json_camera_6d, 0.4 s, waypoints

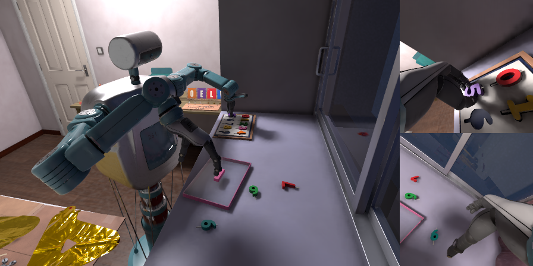R -3 84 656, 7 88 46, 86 19 -48, 96, tips 15 -12 123, 21 106 124, 4 106 125. L 192 -120 1483, 7 89 46, 2 46 -89, 23, tips 15 -25 124, 21 -61 125, 4 -65 125. Base. Camera 622, -7 -89 -46
{"right": {"position": [-0.003, 0.084, 0.656], "rotation": [0.512, -0.427, 0.745, 0.856, 0.185, -0.482], "gripper": 0.096, "thumb": [0.015, -0.012, 0.123], "index": [0.021, 0.106, 0.124], "middle": [0.004, 0.106, 0.125]}, "left": {"position": [0.192, -0.120, 1.483], "rotation": [0.997, -0.071, -0.010, 0.024, 0.458, -0.889], "gripper": 0.023, "thumb": [0.015, -0.025, 0.124], "index": [0.021, -0.061, 0.125], "middle": [0.004, -0.065, 0.125]}, "base": [0.000, 0.000, 0.000]}

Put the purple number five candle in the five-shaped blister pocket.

{"right": {"position": [-0.003, 0.084, 0.656], "rotation": [0.512, -0.427, 0.745, 0.856, 0.185, -0.482], "gripper": 0.096, "thumb": [0.015, -0.012, 0.123], "index": [0.021, 0.106, 0.124], "middle": [0.004, 0.106, 0.125]}, "left": {"position": [0.193, -0.117, 1.485], "rotation": [0.997, -0.073, -0.005, 0.029, 0.458, -0.889], "gripper": 0.008, "thumb": [0.016, -0.033, 0.122], "index": [0.020, -0.056, 0.124], "middle": [0.005, -0.062, 0.123]}, "base": [0.000, 0.000, 0.000]}
